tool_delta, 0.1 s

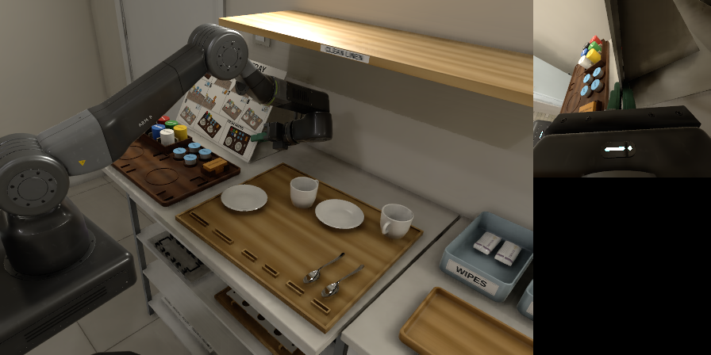R -13 526 1090, -78 40 49, 63 50 59, 3. Base. Camera 1459, 2 52 85, 100 -4 0

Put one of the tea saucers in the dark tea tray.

R489500481500500500497 B500500500
